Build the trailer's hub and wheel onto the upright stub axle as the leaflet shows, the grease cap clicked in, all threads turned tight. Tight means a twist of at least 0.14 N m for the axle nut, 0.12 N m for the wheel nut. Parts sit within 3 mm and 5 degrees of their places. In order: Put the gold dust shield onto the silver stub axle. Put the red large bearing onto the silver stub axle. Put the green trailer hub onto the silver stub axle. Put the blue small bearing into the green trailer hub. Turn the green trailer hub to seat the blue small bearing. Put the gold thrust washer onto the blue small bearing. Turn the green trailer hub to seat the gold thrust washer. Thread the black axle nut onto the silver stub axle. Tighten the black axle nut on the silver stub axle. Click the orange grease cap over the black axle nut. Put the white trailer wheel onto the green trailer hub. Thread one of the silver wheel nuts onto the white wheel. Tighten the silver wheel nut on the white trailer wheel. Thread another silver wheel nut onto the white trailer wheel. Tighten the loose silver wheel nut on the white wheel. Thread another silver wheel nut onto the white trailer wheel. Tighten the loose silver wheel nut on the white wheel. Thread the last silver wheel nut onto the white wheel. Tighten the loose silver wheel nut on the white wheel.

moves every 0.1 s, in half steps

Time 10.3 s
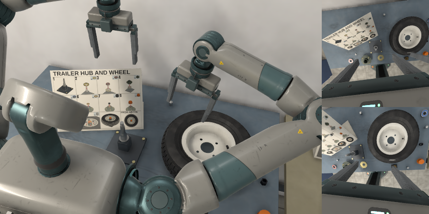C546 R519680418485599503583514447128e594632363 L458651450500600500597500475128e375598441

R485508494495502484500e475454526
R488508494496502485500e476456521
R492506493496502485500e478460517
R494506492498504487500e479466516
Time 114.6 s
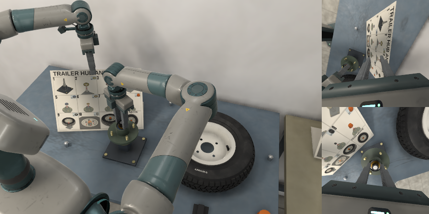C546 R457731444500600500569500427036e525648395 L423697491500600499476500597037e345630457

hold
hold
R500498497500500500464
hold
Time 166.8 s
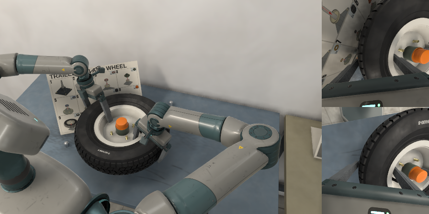C546 R484744422481597516425475561128e564658363 L428744467520597484576475440128e333667457

R510448490e511464484 L492452506
R518414484e518442471 L484420512
R524394479500498500493e519432466 L478396514500498500496
R537398482500492497500e522438459 L470396513500492503500
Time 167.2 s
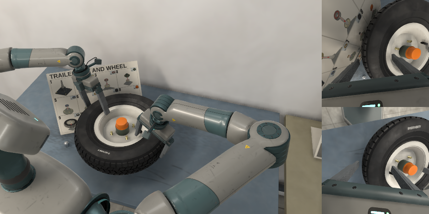C546 R487731420480597516425474560121e566651359 L426732469521597485576474441124e331662456

R553420490501482494479 L462408509498478507487
R583452501499466488500 L436432501495452514500
R613472511498452484482 L409448495492426519488
R636490515497442480500 L388468484491412522500
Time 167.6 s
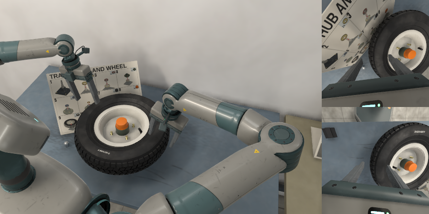C546 R501723420484598513413480545085e570645352 L415721470518598487591479465099e324657453

R646502515496436478482 L383484477491406522490e416484451
R648514517496434478500 L393504470493412520500
R646526518494434479482 L406522465494416519486
R642544519493434480500 L415550456494412519500
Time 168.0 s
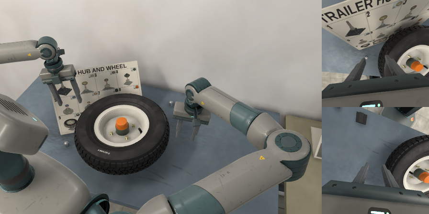C546 R524726423492599506401491510049e573646347 L398722465512599491598489515075e310655445

R632558516493436480491 L420572447497402520486
R601564512494446485500 L433592440499394518500
R566560505496458488500 L448604437500390517486
R534542502497474492500 L466614438502388516500e492530493
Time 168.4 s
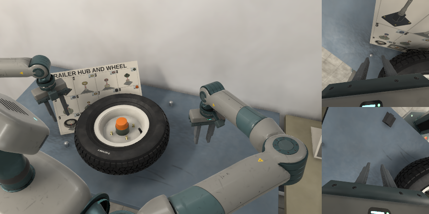C546 R540736425498600500402498481039e573651348 L387738456506600496574499567047e302659438

Re494506512 L481616442504392515493
L492606453504406512500
L498592464504426509500
L500576477504454505500
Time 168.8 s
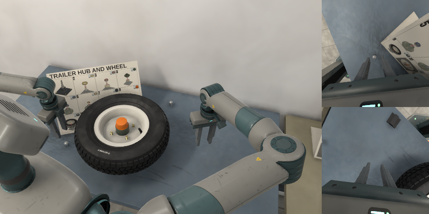C546 R542738426500600499403500478039e573652349 L385754450500600499535501594040e304665440

L500564487
L501540494
L500520497
hold
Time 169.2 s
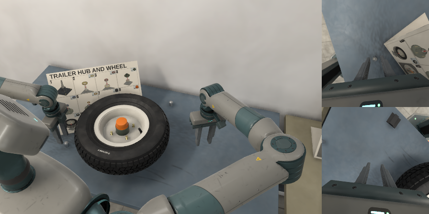C546 R541738426500600500403500478039e573651349 L385762448499600500526500597040e305668441

hold
hold
L500506497500520500500
R500498497 L500516497500540500500
L499528496500552500500
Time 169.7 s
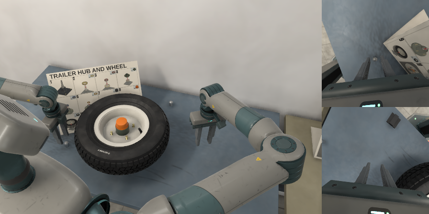C546 R541738426500600500403500478039e573651349 L386763448499600500534500594040e306669441

L499536496500548500500
L500538497500532500500
L500534497
L500522497
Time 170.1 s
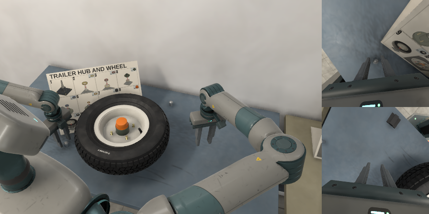C546 R541738426500600500403500478039e573651349 L385770448499600500553501585040e307671442

hold
hold
hold
hold
L500498497500500500460
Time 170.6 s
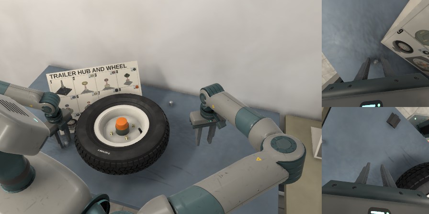C546 R541738426500600500403500478039e573651349 L385771448499600500554501584040e307672442

hold
hold
hold
L499488498
L499468498e498482501
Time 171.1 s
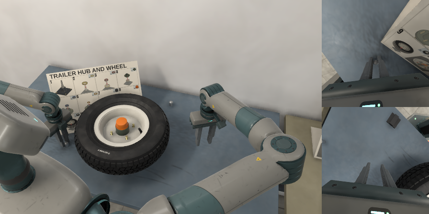C546 R541738426500600500403500478039e573651349 L385771448499600500554501584018e307672442

L501444502
L502426503500498500500
L507406510500494500500
L512386519500492500500
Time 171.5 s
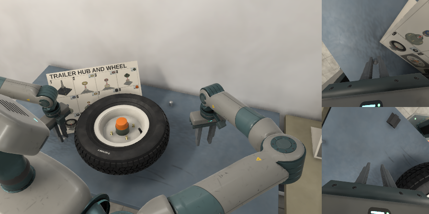C546 R541738426500600499403500478039e573651349 L386763449500600500553500585018e305667441

L520370527500490500500
L530362533500490500500
Re498504504 L544364535500490500500e537450530
L556368535501490502500
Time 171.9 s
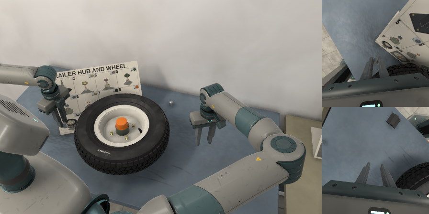C546 R541738426500600499403500478039e573651349 L389742453500600500548500587018e306660442

L572378533500490503500
L587390530500490503500
L593410521500492500500
L590430513500492500500
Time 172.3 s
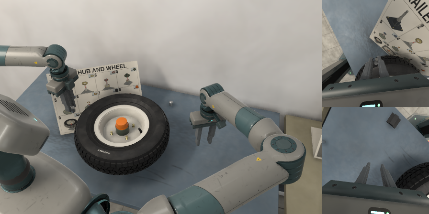C546 R542738426500600499403500478039e573652349 L403721460499600500543501590018e319652450

L592448506502494499500e592470543
L607460503502492499500e606472545
L625472497502492499500e625474547
L640484490500490500500e641478545
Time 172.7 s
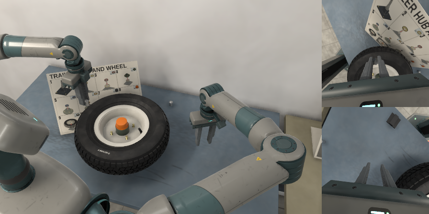C546 R541737426500600500403500478039e573651349 L417714461499600500540500592018e335647458

L642500483500490500500
L640514477500490500500
L619526476500492497500
L588532477500494497500
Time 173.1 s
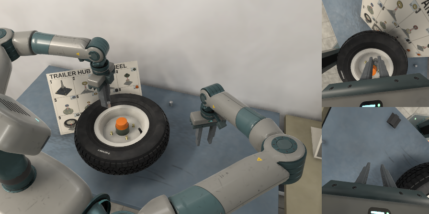C546 R542738426500600499403500478039e573652349 L442715458498600499534501594018e358646463

L554528485
hold
hold
L500500497
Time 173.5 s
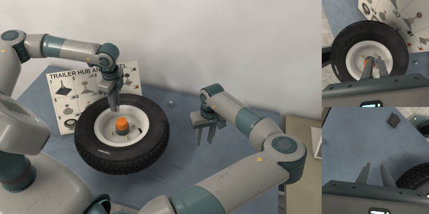C546 R542738426500600500403500478039e573652348 L449719456499600499532501595018e365648464

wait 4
L497498500
hold
hold
L496508498
L496522498
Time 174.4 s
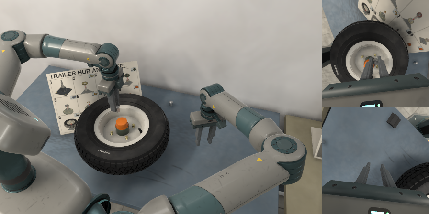C546 R542738426500600500403500478039e573652348 L449719456499600499532501595018e365649464

L495538496
L498550497
L498558497
L499560498e504530502
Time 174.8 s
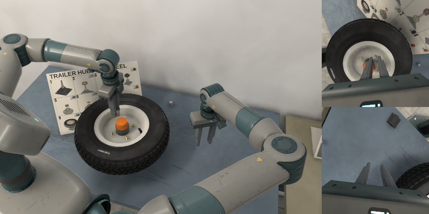C546 R542738426500600500403500478039e573652348 L449727456499600499532501595018e365653464

L499552498
L499540498
L499530498
L499524498
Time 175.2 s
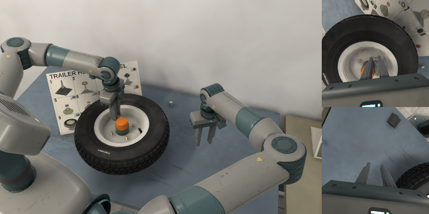C546 R542738426500600500403500478039e573652348 L449734456499600499532501595018e365656465

hold
L499508498
hold
hold
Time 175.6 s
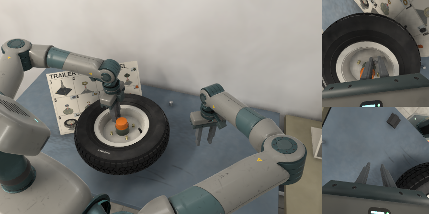C546 R542737425500600500403500478039e573652348 L449737456499600499532501595018e365658465

L500500503502540499500
L501500504502580499500
L502500506502614499500
L505500506501626502500e508498501
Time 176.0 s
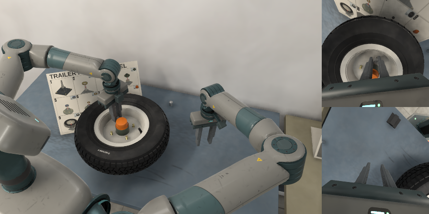C546 R542738426500600500403500478039e573652348 L449737457500600500568500573018e365658465

L505500504501630502500e516496501
L505500504501630502500
L506500501500630500500
L506500501500630500500
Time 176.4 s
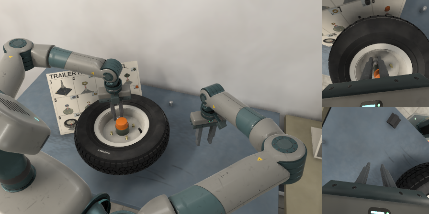C546 R542738426500600500403500478039e573651349 L451737458500600500600500509018e366657465

L506500498500630500500
Re498504504 L505500496500624500500e513496500
L502498496500590500500
L498500497500552500510
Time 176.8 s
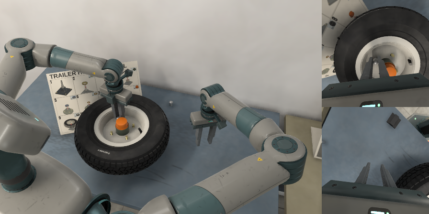C546 R542738425500600500403500478039e573651348 L452737457500600500586500449018e368657465

L496498498500520500507
hold
hold
L499498498500492500500
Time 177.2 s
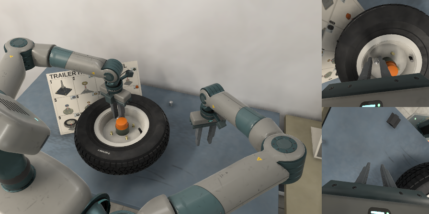C546 R541738426500600500403500478039e573651349 L451737457500600500583500445025e367657465

L497498500501454502500
L493498500501408502500
L490498500500374500500
L489498498500358500500
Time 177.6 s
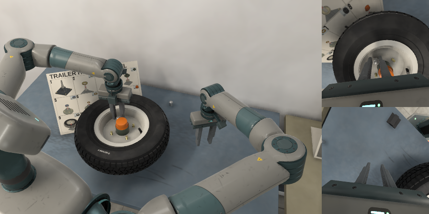C546 R542738426500600500403500478039e573651348 L451737458499600500600501490025e367657465

L488498497502354499500e494502499
L489498496500352500500e497498500
L491498494500350500500
L491498492500350500500
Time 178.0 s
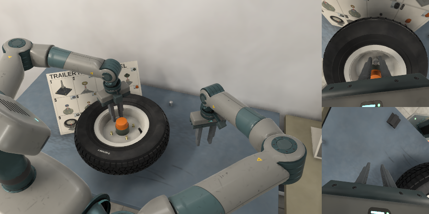C546 R542738426500600500403500478039e573652348 L449737457499600500581500559025e366657465

L493500490500352500500
L494500489500360500500
L496498491500398500500
L498498494500442500475
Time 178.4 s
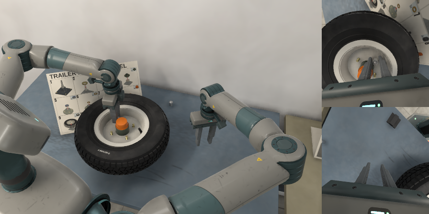C546 R542738426500600500403500478039e573651348 L448737456499600499512501599025e365658465

L498498497
hold
hold
L500498503502508499500
